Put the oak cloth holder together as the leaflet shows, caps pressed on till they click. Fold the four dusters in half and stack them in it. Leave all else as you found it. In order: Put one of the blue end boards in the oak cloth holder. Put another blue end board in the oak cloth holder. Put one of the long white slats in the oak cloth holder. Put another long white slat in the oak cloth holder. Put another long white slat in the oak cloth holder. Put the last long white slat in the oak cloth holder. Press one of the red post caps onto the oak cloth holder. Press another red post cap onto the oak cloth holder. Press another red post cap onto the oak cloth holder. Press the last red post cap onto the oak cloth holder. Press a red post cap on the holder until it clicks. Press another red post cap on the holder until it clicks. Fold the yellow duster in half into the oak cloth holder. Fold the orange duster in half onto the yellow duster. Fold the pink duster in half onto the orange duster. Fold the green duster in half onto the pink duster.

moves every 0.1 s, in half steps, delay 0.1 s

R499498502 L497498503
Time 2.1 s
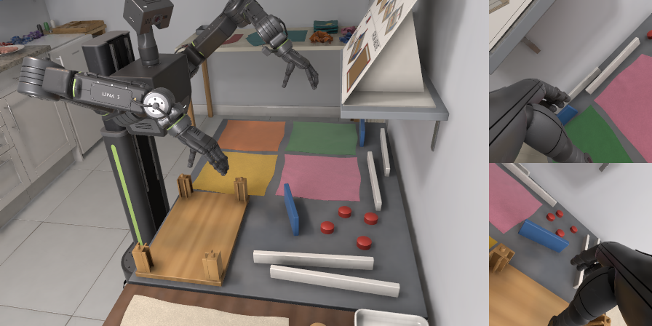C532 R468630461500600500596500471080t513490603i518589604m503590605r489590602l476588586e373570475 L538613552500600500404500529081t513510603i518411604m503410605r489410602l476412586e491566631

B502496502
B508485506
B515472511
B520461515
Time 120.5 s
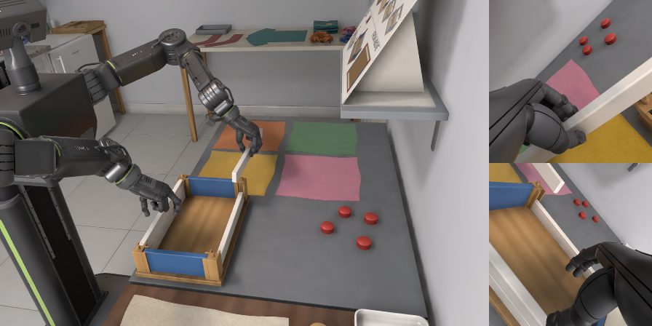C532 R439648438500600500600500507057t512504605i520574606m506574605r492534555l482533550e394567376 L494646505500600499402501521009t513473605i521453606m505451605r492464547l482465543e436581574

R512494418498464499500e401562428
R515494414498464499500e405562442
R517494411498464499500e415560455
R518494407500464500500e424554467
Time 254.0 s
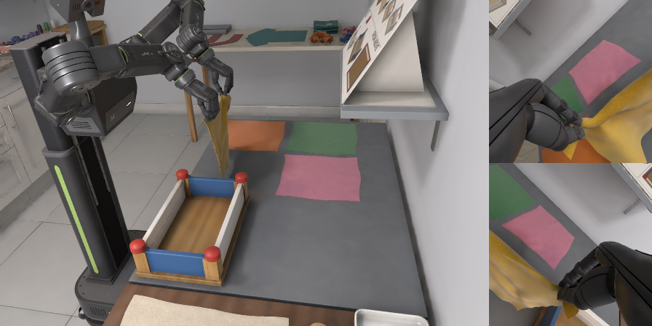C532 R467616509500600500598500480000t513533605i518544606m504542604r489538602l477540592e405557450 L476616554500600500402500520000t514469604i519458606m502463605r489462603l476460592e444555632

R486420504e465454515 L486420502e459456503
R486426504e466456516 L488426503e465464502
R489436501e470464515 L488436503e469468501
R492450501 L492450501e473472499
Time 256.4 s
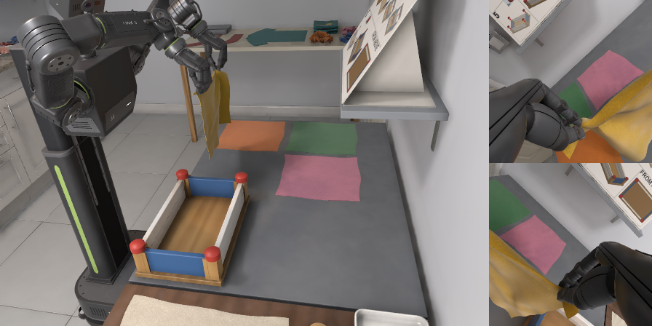C532 R464595510500600500598500480000t513533605i518544606m504542604r489538602l477540592e395545453 L473595554500600500402500520000t514469604i519458606m502463605r489462603l476460592e432543633

hold
hold
hold
hold
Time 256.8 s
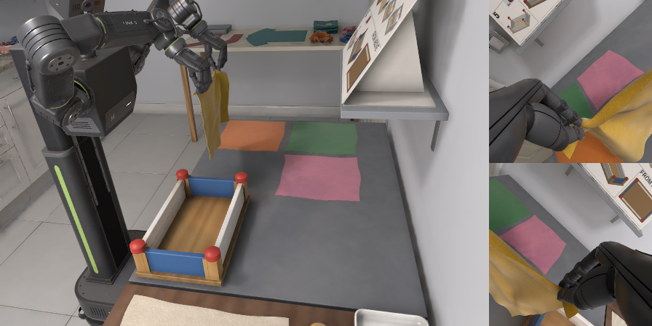C532 R464595510500600500598500480000t513533605i518544606m504542604r489538602l477540592e395545453 L473595554500600500402500520000t514469604i519458606m502463605r489462603l476460592e432543633

hold
hold
hold
hold
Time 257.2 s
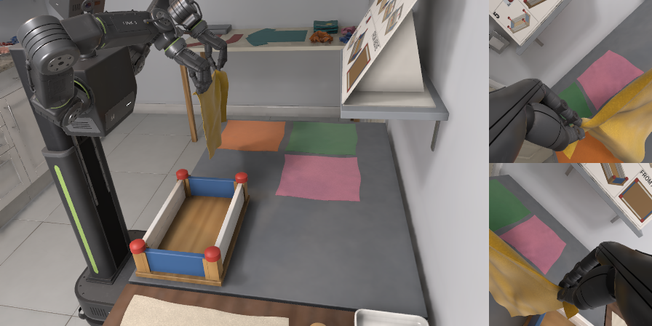C532 R464595510500600500598500480000t513533605i518544606m504542604r489538602l477540592e395545453 L473595554500600500402500520000t514469604i519458606m502463605r489462603l476460592e432543633

hold
hold
hold
hold
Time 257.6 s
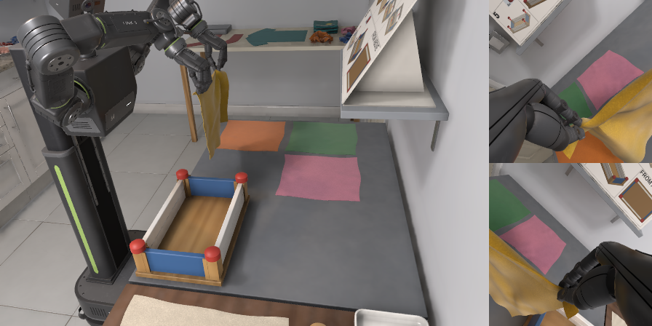C532 R464595510500600500598500480000t513533605i518544606m504542604r489538602l477540592e395545453 L473595554500600500402500520000t514469604i519458606m502463605r489462603l476460592e432543633

hold
hold
hold
hold
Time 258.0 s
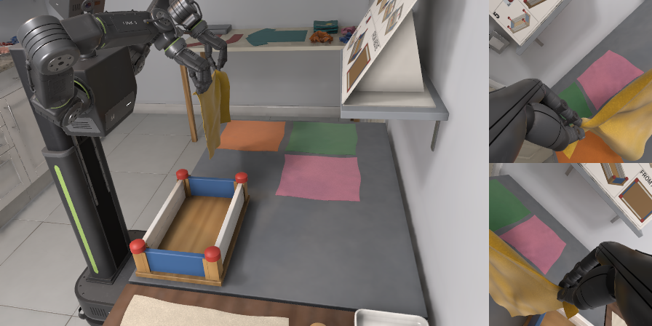C532 R464595510500600500598500480000t513533605i518544606m504542604r489538602l477540592e395545453 L473595554500600500402500520000t514469604i519458606m502463605r489462603l476460592e432543633

hold
hold
hold
hold
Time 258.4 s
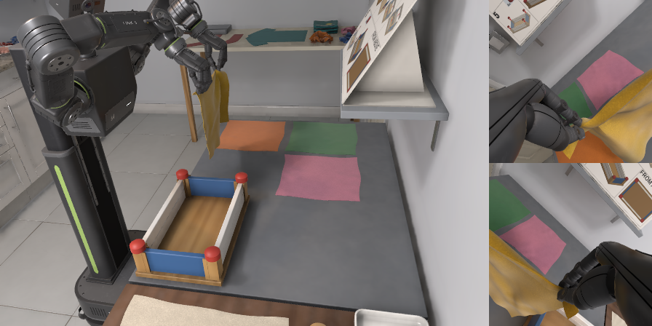C532 R464595510500600500598500480000t513533605i518544606m504542604r489538602l477540592e395545453 L473595554500600500402500520000t514469604i519458606m502463605r489462603l476460592e432543633

hold
hold
hold
hold
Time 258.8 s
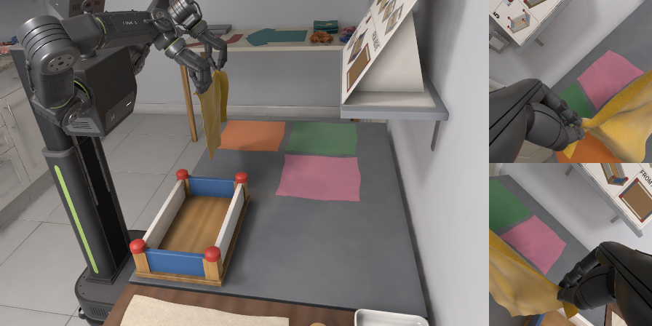C532 R464595510500600500598500480000t513533605i518544606m504542604r489538602l477540592e395545453 L473595554500600500402500520000t514469604i519458606m502463605r489462603l476460592e432543633

hold
hold
B500498500
B499491500
B498481500
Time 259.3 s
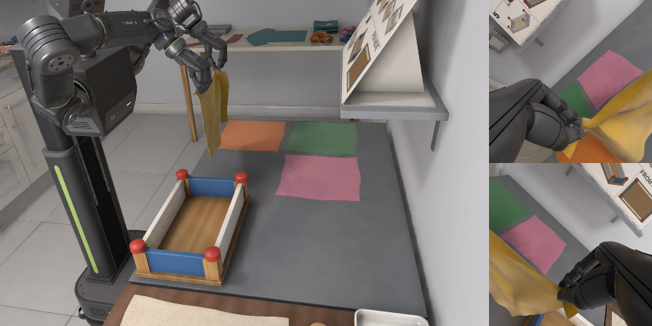C532 R464595510500600500598500480000t513533605i518544606m504542604r489538602l477540592e395545453 L473595554500600500402500520000t514469604i519458606m502463605r489462603l476460592e432543632

R495498493 B497471500
L493498489501500498500 B496461501
B495452501
B494446500
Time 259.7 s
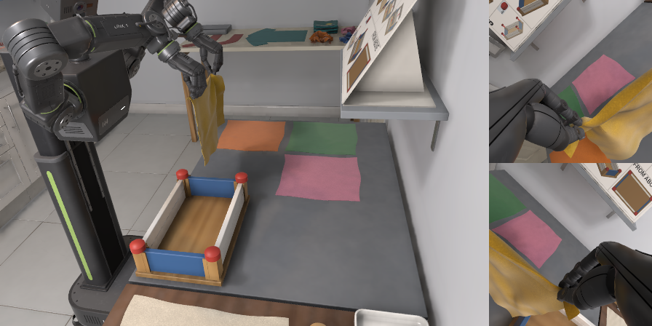C532 R460595499500600500598500480000t513533605i518544606m504542604r489538602l477540592e391545441 L469595543500600500402500519000t514469604i519458606m502463605r489462603l476460592e428542621

B493441500
B493437501
B494436501
B494436501
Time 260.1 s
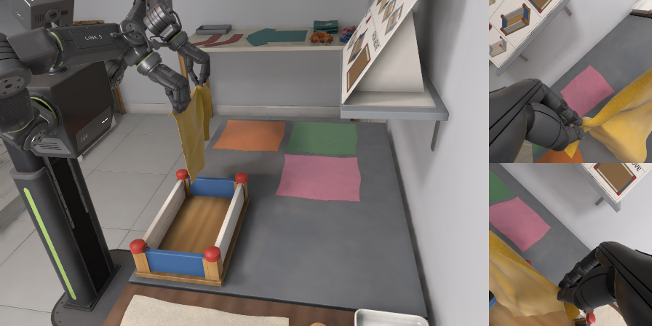C532 R452595474500600500598500480000t513533605i518544606m504542604r489538602l477540592e383545417 L460595518500600500402500519000t514469604i519458606m502463605r489462603l476460592e420543597

B493438501
B493442500
B495447500
B496454501
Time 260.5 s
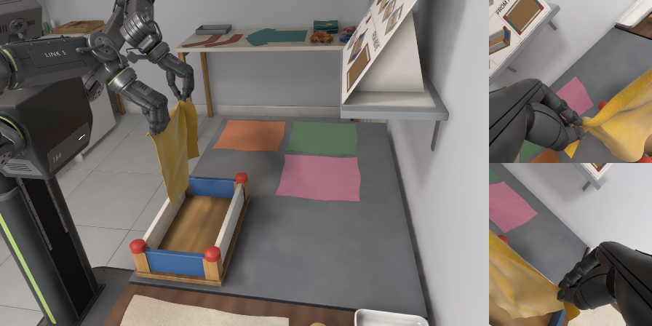C532 R443595447500600500598500481000t513533605i518544606m504542604r489538602l477540592e375545391 L452595492500600500402500519000t514469604i519458606m502463605r489462603l476460592e411543571

B496463501
B497473500
B498483500
hold
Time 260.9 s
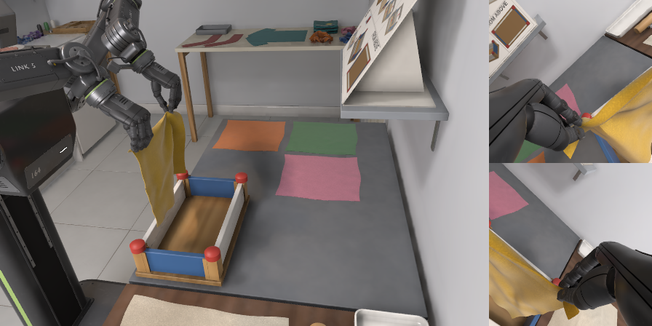C532 R438595431500600500598500481000t513533605i518544606m504542604r489538602l477540592e370545375 L447595475500600500402500519000t514469604i519458606m502463605r489462603l476460592e406543555

hold
hold
hold
hold
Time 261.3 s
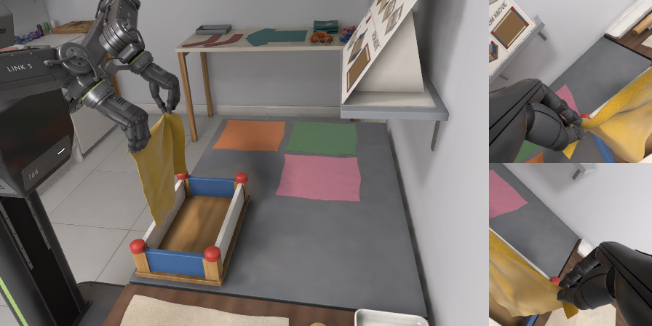C532 R438595431500600500598500481000t513533605i518544606m504542604r489538602l477540592e369545374 L446595475500600500402500519000t514469604i519458606m502463605r489462603l476460592e405543553

hold
hold
hold
hold
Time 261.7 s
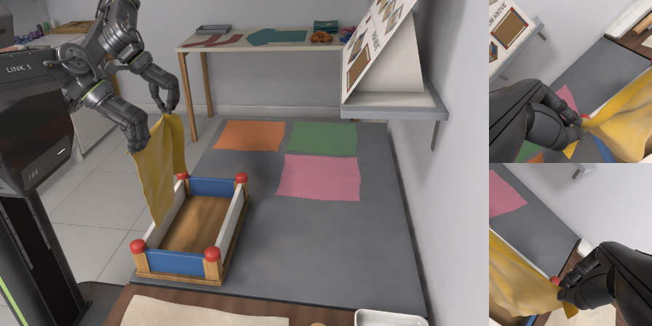C532 R438595430500600500598500481000t513533605i518544606m504542604r489538602l477540592e369545374 L446595475500600500402500519000t514469604i519458606m502463605r489462603l476460592e405543553

hold
hold
hold
hold
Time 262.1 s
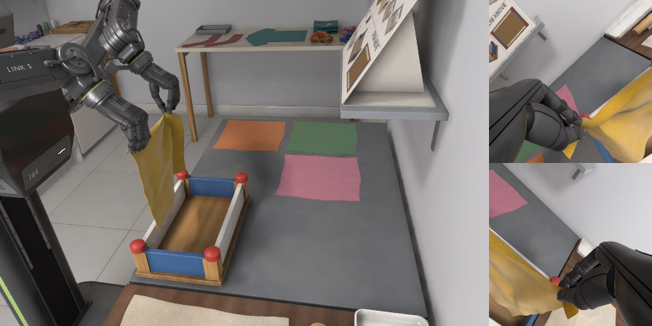C532 R438595430500600500598500481000t513533605i518544606m504542604r489538602l477540592e369545374 L446595475500600500402500519000t514469604i519458606m502463605r489462603l476460592e405543553

hold
hold
hold
hold
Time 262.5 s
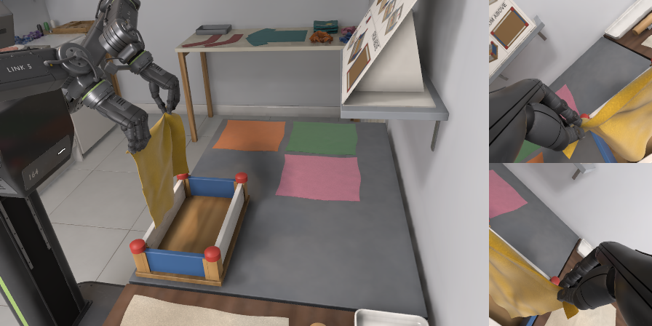C532 R438595430500600500598500481000t513533605i518544606m504542604r489538602l477540592e369545374 L446595475500600500402500519000t514469604i519458606m502463605r489462603l476460592e405543553

hold
hold
hold
hold
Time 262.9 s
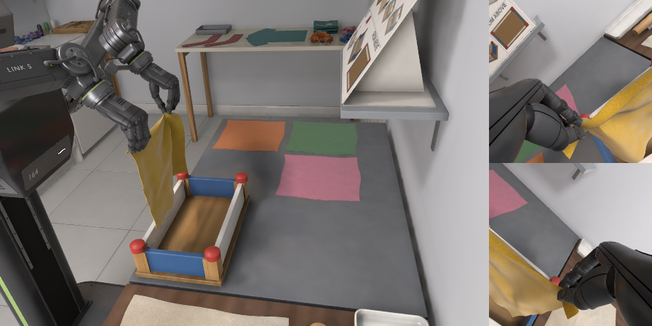C532 R438595430500600500598500481000t513533605i518544606m504542604r489538602l477540592e369545374 L446595475500600500402500519000t514469604i519458606m502463605r489462603l476460592e405543553

hold
hold
hold
hold
hold
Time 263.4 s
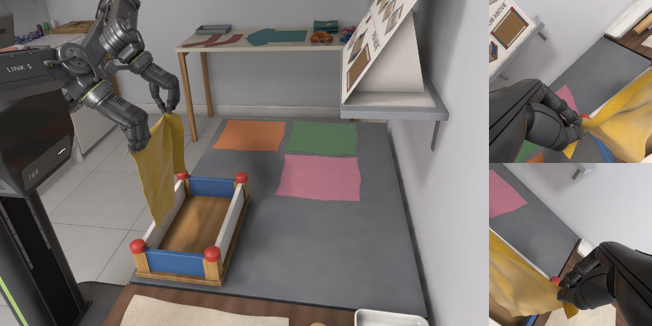C532 R438595430500600500598500481000t513533605i518544606m504542604r489538602l477540592e369545374 L446595475500600500402500519000t514469604i519458606m502463605r489462603l476460592e405543553

hold
hold
R500504500 L500506500
R503510503 L504512501
R507516503 L509522502500502500500
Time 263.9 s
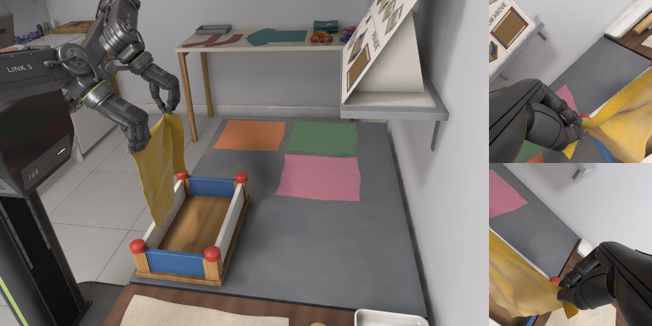C532 R438595430500600500598500481000t513533605i518544606m504542604r489538602l477540592e369545374 L446595475500600500402500519000t514469604i519458606m502463605r489462603l476460592e405543553

R510522503500502500500 L510530503
R509526502 L510536503
R506528502 L510538503
R502530501 L507538503
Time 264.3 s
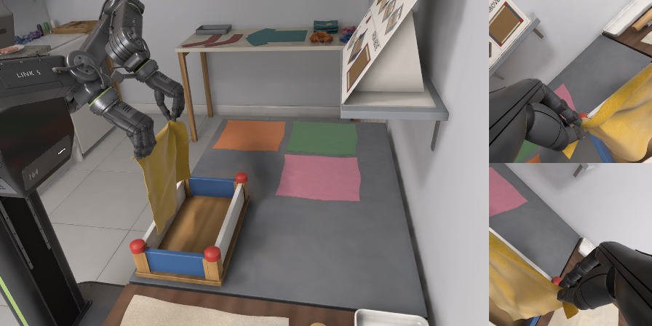C532 R440600431500600500598500480000t513533605i518544606m504542604r489538602l477540592e372546374 L448601475500600500402500520000t514469604i519458606m502463605r489462603l476460592e407545553

R502530501 L503538503
R499530502 L502538501
R499528502 L500538503e511508496
R500526500 L499534502e509506495
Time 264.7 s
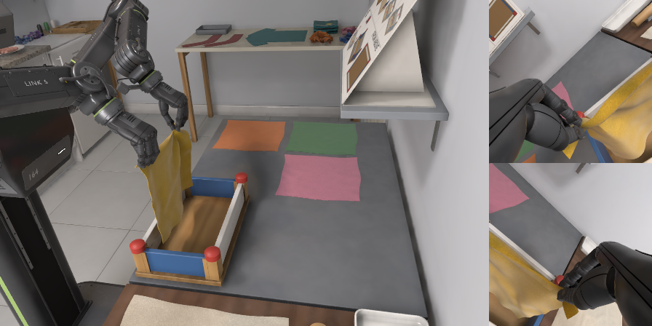C532 R440604431500600500598500480000t513533605i518544606m504542604r489538602l477540592e374548374 L450607475500600500402500520000t514469604i519458606m502463605r489462603l476460592e410547553

R500522500 L497530500e508506496
R497518500 L499522502e508506496
R497512500 L500516500
hold
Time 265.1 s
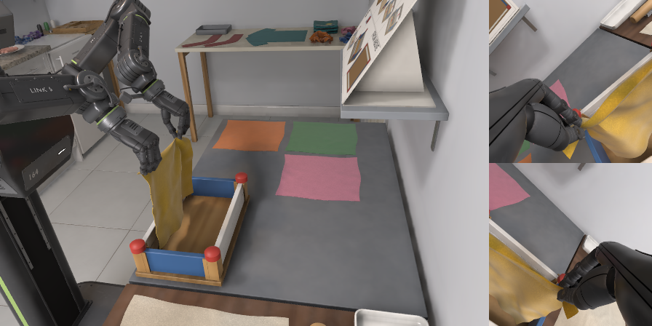C532 R441609431500600500598500480000t513533605i518544606m504542604r489538602l477540592e375549374 L450613476500600500402500520000t514469604i519458606m502463605r489462603l476460592e411548552

hold
hold
hold
hold
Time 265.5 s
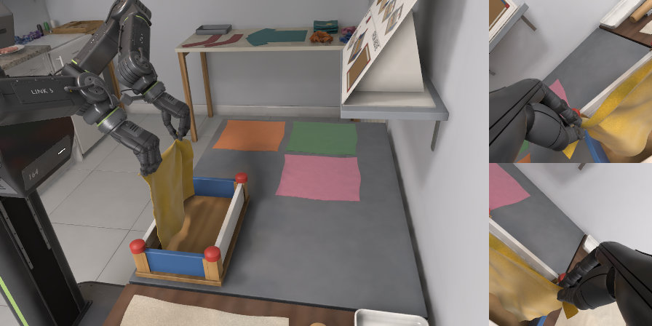C532 R441610431500600500598500480000t513533605i518544606m504542604r489538602l477540592e376549374 L450614475500600500402500520000t514469604i519458606m502463605r489462603l476460592e412548552

hold
hold
hold
hold
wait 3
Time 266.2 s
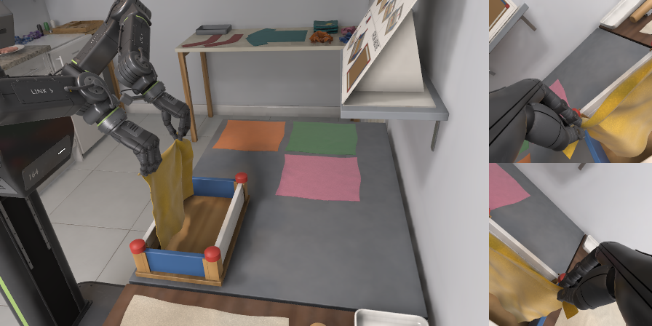C532 R441610431500600500598500480000t513533605i518544606m504542604r489538602l477540592e376549374 L450614475500600500402500520000t514469604i519458606m502463605r489462603l476460592e412548552

R497504500 L496504502
R496510499 L496510502500502500500
R494516501 L493516502
R493520499e503502503 L493520502
R496524499 L496524502
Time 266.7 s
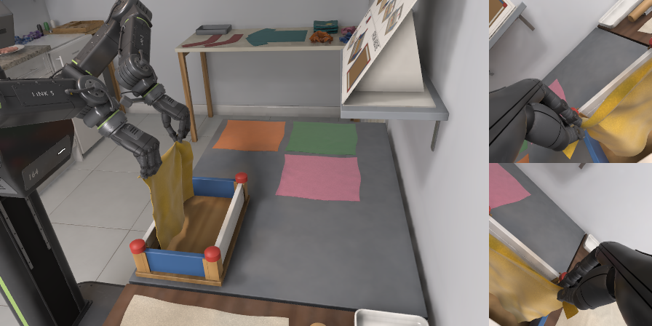C532 R440612431500600500598500480000t513533605i518544606m504542604r489538602l477540592e376550374 L449616476500600500402500521000t514469604i519458606m502463605r489462603l476460592e412549552

R498526499 L500526500
R510524498 L508524499
R517522495 L517522495
R523522493 L524524496
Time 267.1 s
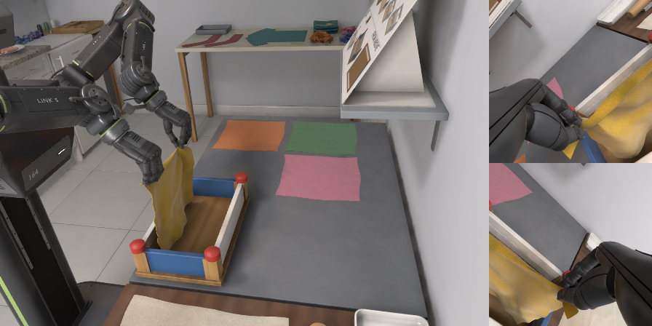C532 R441616431500600500598500480000t513533605i518544606m504542604r489538602l477540592e377551374 L450621475500600500402500521000t514469604i519458606m502463605r489462603l476460592e414551551

R526526493 L528526494
R531530494 L531530494
R533534494500500497500 L533534494
R533536494 L533538494e530538491
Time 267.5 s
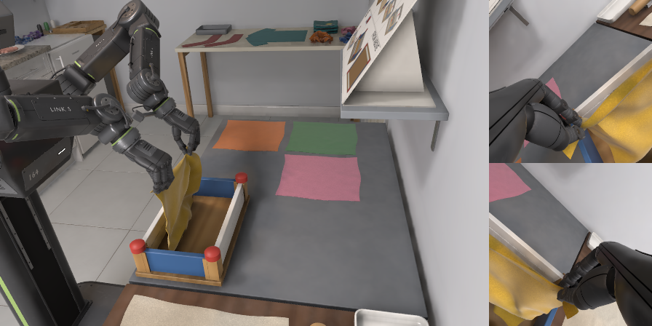C532 R447622430499600500598501480000t513533605i518544606m504542604r489538602l477540592e381554375 L456626474499600500402499521000t514469604i519458606m502463605r489462603l476460592e417554549

R533538494 L533538494e530540491
R535538492 L535538495
R533538494 L535536495
R535536492e526520513 L533536494
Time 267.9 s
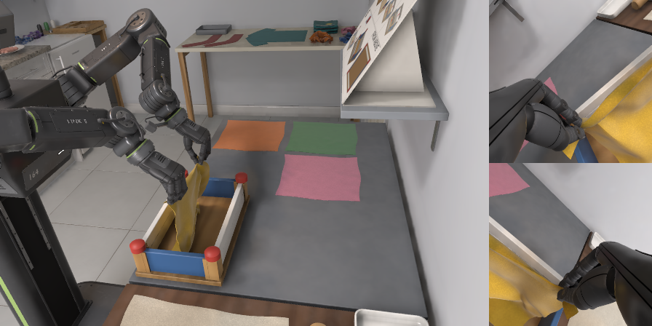C532 R453629428500600500598500480000t513533605i518544606m504542604r489538602l477540592e386558376 L462633473499600500402499521000t514469604i519458606m502463605r489462603l476460592e422560547

R535536492 L533536494
R535536492 L535538492e523538488
R533536494 L536538493e525548492
R533538494 L536538493
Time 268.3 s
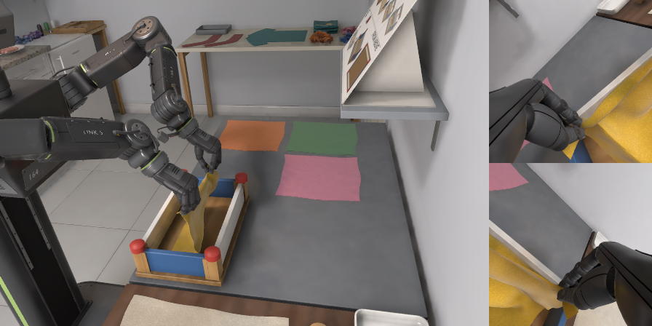C532 R460635427500600500598500480000t513533605i518544606m504542604r489538602l477540592e390561378 L469640471499600500402499521000t514469604i519458606m502463605r489462603l476460592e426565544

R533536494e526540506 L535536495
R531532494e524546499 L529532495
R526528493e521542499 L525528494
R519520495 L518520497
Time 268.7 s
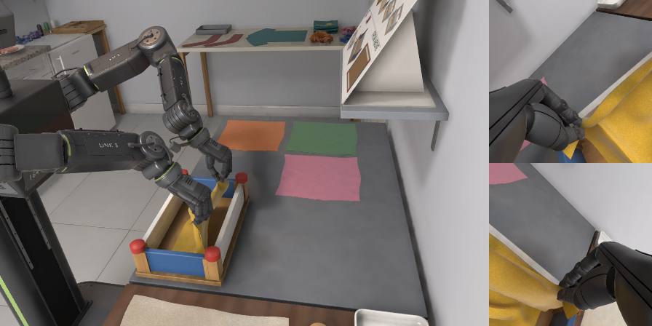C532 R466642426500600500598500480000t513533605i518544606m504542604r489538602l477540592e395568379 L475647470499600500402499521000t514469604i519458606m502463605r489462603l476460592e430572542

R512514497 L512514497
R506506499 L506506499
hold
L499500502
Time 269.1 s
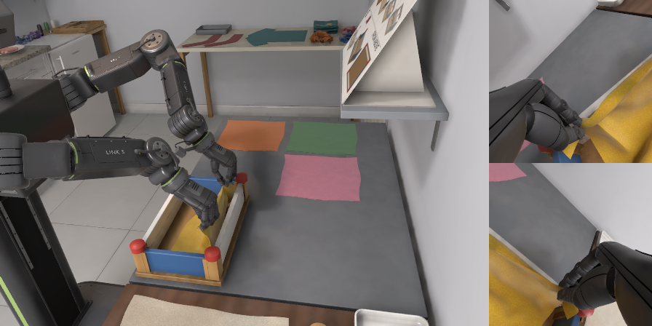C532 R469645425500600500598500480000t513533605i518544606m504542604r489538602l477540592e397571379 L478649469500600500402500521000t514469604i519458606m502463605r489462603l476460592e431574540

hold
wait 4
R492492501 L492490501500498500500
R485482503500500503500 L485482503500496500500
R473468504501500506500 L475470506500494503500
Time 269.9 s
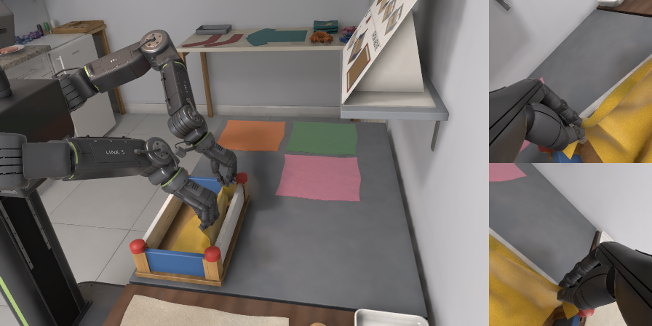C532 R469644425500600500598500480000t513533605i518544606m504542604r489538602l477540592e396571379 L477649470500600500402500520000t514469604i519458606m502463605r489462603l476460592e431574540

R467458506501500506500 L467460506501492506500
R463454508502500507500 L463456508501490506500
R463452508502500507500 L461454510502490507500
R461452507501500508500 L461456510502490507500
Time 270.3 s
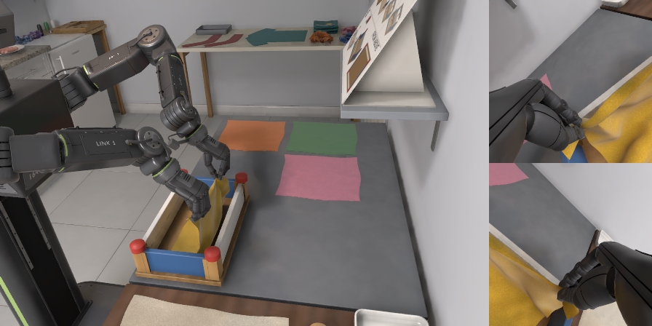C532 R463638426497600501598503480000t513533605i518544606m504542604r489538602l477540592e393567377 L472643471497600500401497516000t514469604i519458606m502463605r489462603l476460592e429570542

R461452507501500508500 L463454508501490508500
R461452507501500508500e477470497 L460456509499490507500e484470507
R461452507 L460454509499490507500
R460452509501500506500 L461454510502490507500
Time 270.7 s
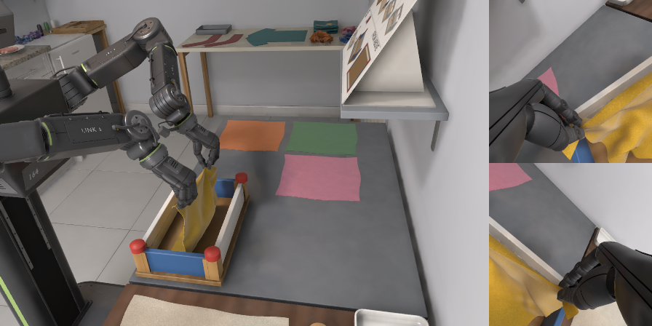C532 R456630428493600502598507480000t513533605i518544606m504542604r489538602l477540592e389563375 L466635472493600500401493509000t514469604i519458606m502463605r489462603l476460592e426565545

R460452509501500508500 L463454508502490507500
R463452508501500508500 L463456508502490507500
R463452508501500508500 L463456508501490508500e478464502
R463452508502500507500 L463454508501488508500e471454497
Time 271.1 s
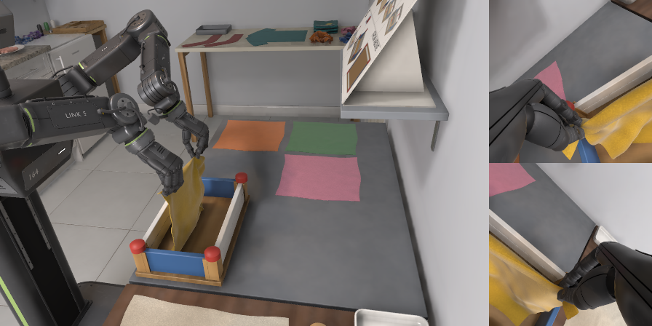C532 R450621429489599502597511480000t513533605i518544606m504542604r489538602l477540592e385558375 L459627474489599500401489503000t514469604i519458606m502463605r489462603l476460592e423560547

R464452507502500507500 L463452508501486506500e471456497
R469454506501500506500 L465456508501486506500e471458495
R472460506501500506500e481474508 L472462509501486506500e472460493
R481470505e481472511 L481472508e478470492
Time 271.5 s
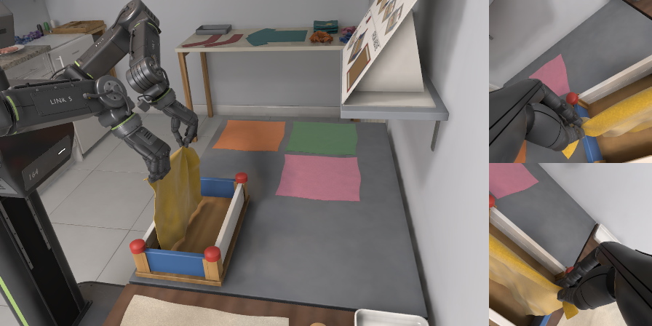C532 R443613431485599503597515480000t513533605i518544606m504542605r489538602l477540592e381554374 L452619475486599499401486495000t514469604i519458606m502463605r489462603l476460592e417552547

R485478503500500503500e484476510 L486480504500492503500
Re492486507
R496494502 L496494502
hold
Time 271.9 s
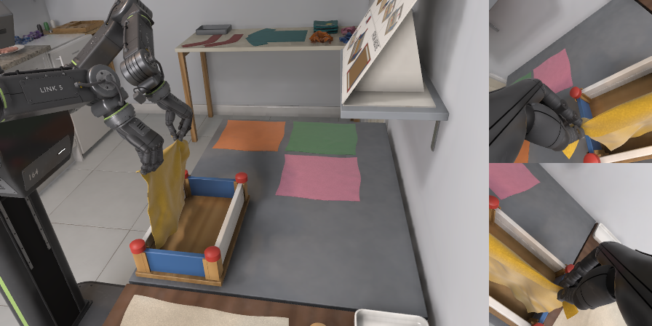C532 R440608431483599504596517480000t513533605i518544606m504542605r489538602l477540592e378550375 L450615476484599498402483489000t514469604i519458606m502463605r489462603l476460592e414548546

hold
hold
hold
hold
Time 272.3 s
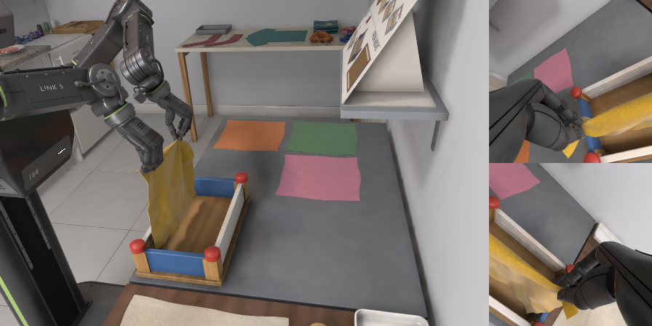C532 R441608431483598504596517480000t513533605i518544606m504542605r489538602l477540592e378550376 L450615476483599498402483489000t514469604i519458606m502463605r489462603l476460592e414548546

hold
hold
hold
hold
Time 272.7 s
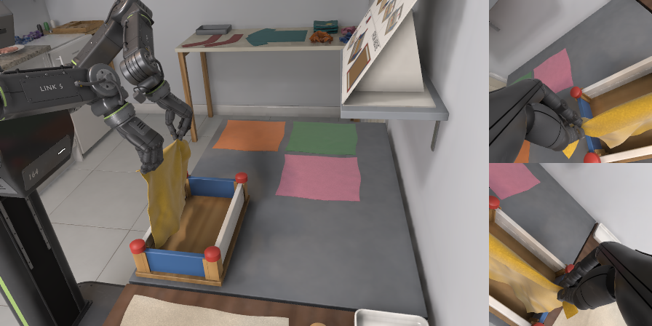C532 R441608431483598503596517480000t513533605i518544606m504542605r489538602l477540592e378550376 L450615476483599498402483489000t514469604i519458606m502463605r489462603l476460592e414548546

hold
hold
hold
hold
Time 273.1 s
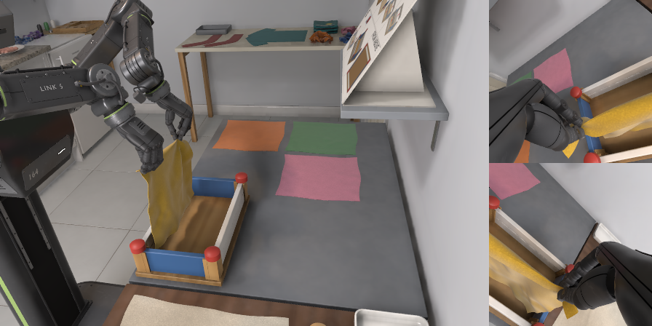C532 R441608431483598503596517480000t513533605i518544606m504542605r489538602l477540592e378550376 L450615476483599498402483489000t514469604i519458606m502463605r489462603l476460592e414548546

hold
hold
hold
hold
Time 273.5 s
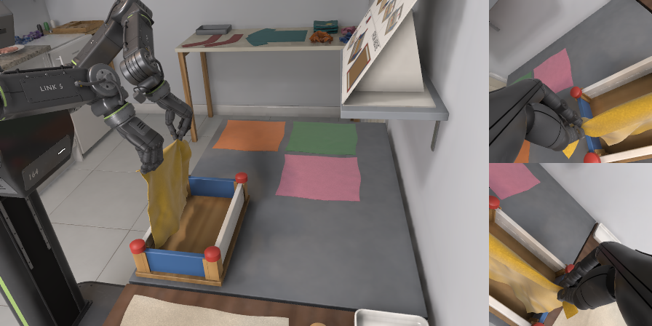C532 R441608431483598503596517480000t513533605i518544606m504542605r489538602l477540592e378550376 L450615476483599498402483489000t514469604i519458606m502463605r489462603l476460592e414548546

hold
hold
hold
hold
